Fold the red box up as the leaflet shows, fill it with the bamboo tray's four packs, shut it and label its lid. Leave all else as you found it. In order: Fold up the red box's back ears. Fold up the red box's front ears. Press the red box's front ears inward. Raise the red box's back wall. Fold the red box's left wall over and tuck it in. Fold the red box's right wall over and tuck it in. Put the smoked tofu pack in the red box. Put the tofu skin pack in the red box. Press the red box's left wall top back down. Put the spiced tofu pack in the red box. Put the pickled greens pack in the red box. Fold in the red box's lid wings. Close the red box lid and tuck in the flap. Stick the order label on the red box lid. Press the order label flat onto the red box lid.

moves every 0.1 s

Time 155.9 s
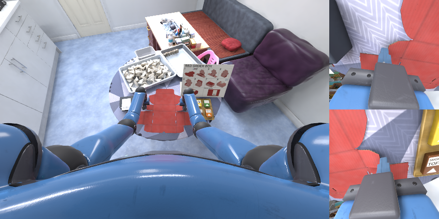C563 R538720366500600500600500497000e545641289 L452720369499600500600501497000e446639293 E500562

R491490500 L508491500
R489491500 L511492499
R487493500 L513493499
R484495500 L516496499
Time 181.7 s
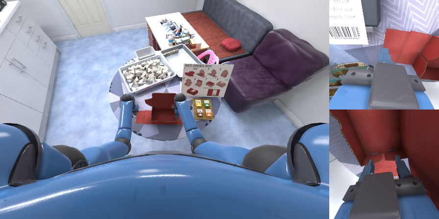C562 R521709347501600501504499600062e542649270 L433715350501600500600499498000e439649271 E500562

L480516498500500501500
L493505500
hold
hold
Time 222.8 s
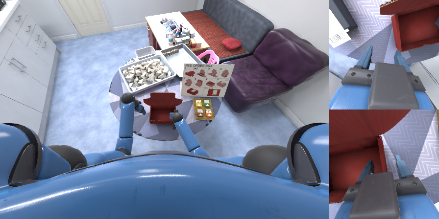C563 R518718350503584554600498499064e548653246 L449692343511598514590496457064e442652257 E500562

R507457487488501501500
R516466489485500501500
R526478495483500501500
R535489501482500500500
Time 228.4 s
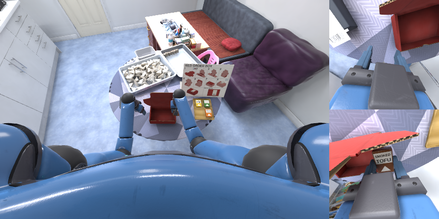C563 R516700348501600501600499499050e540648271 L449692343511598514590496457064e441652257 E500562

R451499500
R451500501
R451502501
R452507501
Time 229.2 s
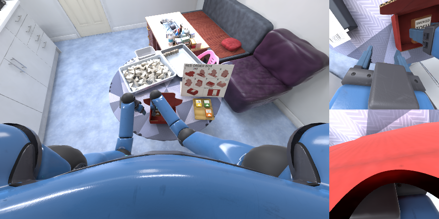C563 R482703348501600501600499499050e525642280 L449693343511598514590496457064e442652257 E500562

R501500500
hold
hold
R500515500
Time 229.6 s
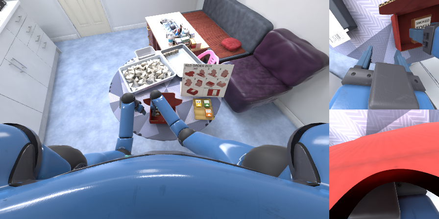C563 R482703349500600501600500499050e525642281 L449692343511598514590496457064e441652257 E500562

R501531500
R501537500
R501534500
R500524500
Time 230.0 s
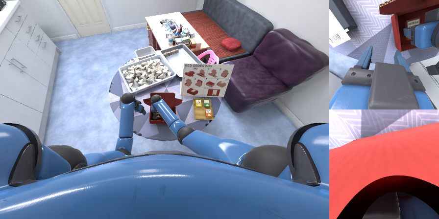C563 R482718349501600501600499499050e524640283 L449692343511598514590496457064e441652257 E500562

R500514500
R500507500
R500503500
R500501500
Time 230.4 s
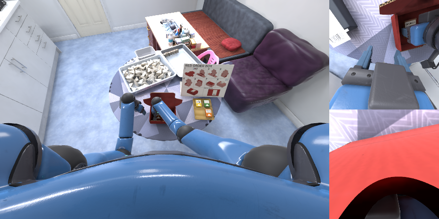C563 R482723349501600501600499499050e523640284 L449692343511598514590496457064e442652257 E500562

hold
hold
R500501500500500500514
hold
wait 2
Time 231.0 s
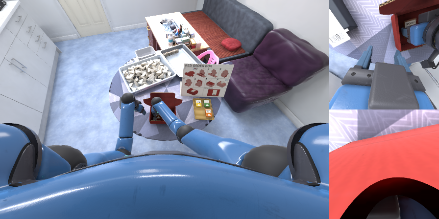C563 R482723349501600501600499499055e523639284 L449692343511598514590496457064e441652257 E500562

hold
R500499500
R500487499
R500466499
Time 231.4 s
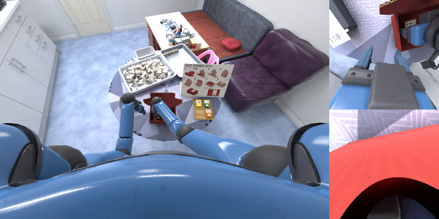C563 R482721348501600501600499499064e523640283 L449692343511598514590496457064e442652257 E500562

R505454500
R514454499501500499500
R527464499502500499500
R540479499503500500500
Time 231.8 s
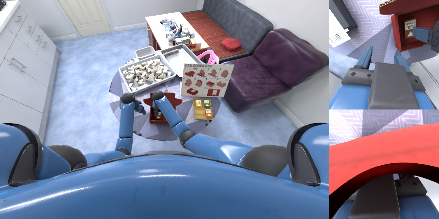C563 R488702349501600504600499499064e529644278 L449692343511598514590496457064e442652257 E500562

R549491499503500500500
R553497499503500499500
R553500499503500499500
R552501498504500500500
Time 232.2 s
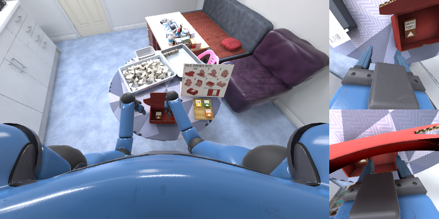C563 R510700348501600509600499499064e539649269 L449692343511598514590496457064e441652257 E500562

R552500499504500500500
R551500499504500499500
R551501500504500499500
R551502502504501499500
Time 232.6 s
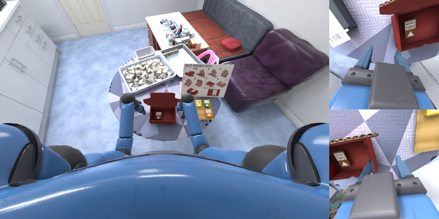C563 R530700348501599514600500499064e546652261 L449692343511598514590496457064e441652257 E500562

R550503509503501499500
R547505517502500499500
R542508527
R537511533501501500500
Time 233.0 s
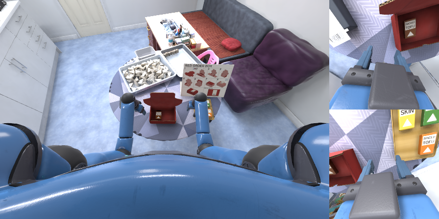C563 R554702355501598518600499499064e550651265 L449692343511598514590496457064e441652257 E500562

R533511537
R532511539
R531511540
R531511539
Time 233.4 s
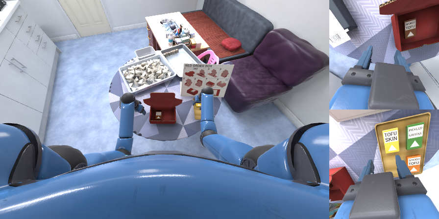C563 R568708371501598518600500498064e555645281 L449692343511598514590496457064e441652257 E500562

R524508530
R511503515
R501500504
hold
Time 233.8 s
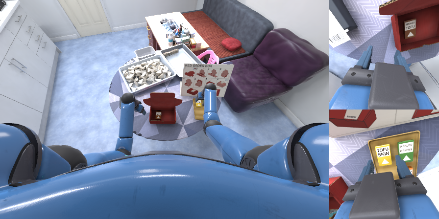C563 R575710379501598519600500498064e558639290 L449693343511598514590496457064e441652257 E500562

R499499500
hold
hold
R500512501
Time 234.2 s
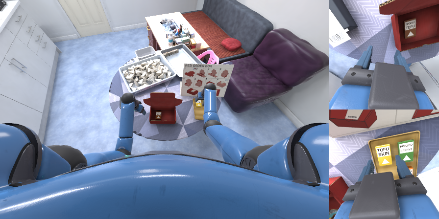C563 R575710379501598519600499498064e559639291 L449692343511598514590496457064e441652257 E500562

R499523501
R499524501
R500519500
R500512500
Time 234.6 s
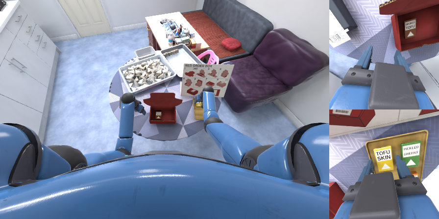C563 R575719380501598519600499498064e559637294 L449692343511598514590496457064e441652257 E500562

R500508500
hold
hold
hold
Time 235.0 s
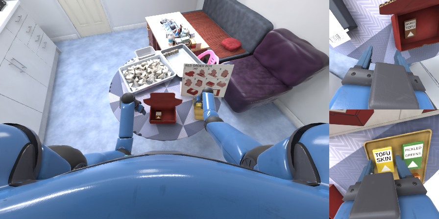C563 R575722380501598519600499498064e559636295 L449692343511598514590496457064e441652257 E500562

hold
R500500499500500500481
hold
hold
hold
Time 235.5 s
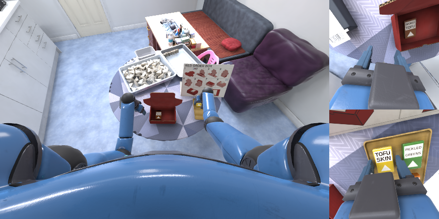C563 R575722379501598519600499498064e559637295 L449692343511598514590496457064e441652257 E500562

hold
hold
hold
hold
R500488500
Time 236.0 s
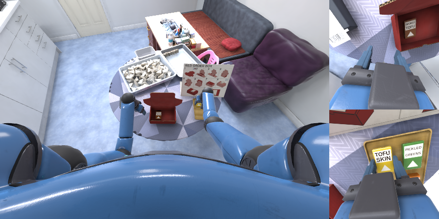C563 R575721379501598519600499498049e559637295 L449692343511598514590496457064e441652257 E500562

R499467500
R493457492
R485461480
R477473470
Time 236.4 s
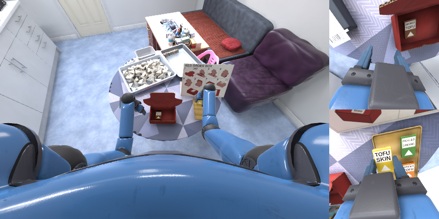C563 R570705374501598519600499498049e557642286 L449692343511598514590496457064e441652257 E500562

R471485464
R468492461
R468495460
R466496462
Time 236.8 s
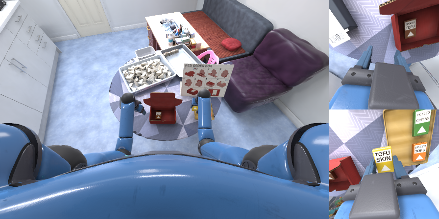C563 R556701357501598519600499498049e551650269 L449692343511598514590496457064e441652257 E500562

R463496466499499500500
R458497473
R453498484
R449499492
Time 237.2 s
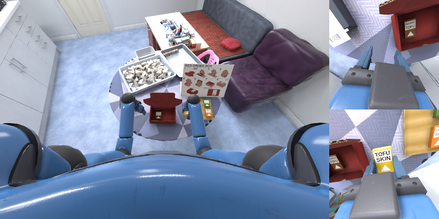C563 R537699348502598519600499498049e547652259 L449692343511598514590496457064e441652257 E500562

R448500498
R449500501
R448500502
R449504501
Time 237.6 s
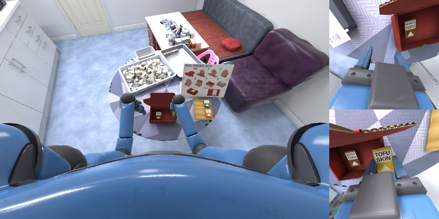C563 R515700348502598518600499498049e542651262 L449692343511598514590496457064e441652257 E500562

R450509501
R462510500
R482505500
hold
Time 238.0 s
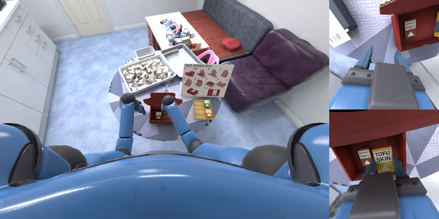C563 R502703348501598518600499498049e538650266 L449693343511598514590496457064e442652257 E500562

hold
hold
hold
R500516500
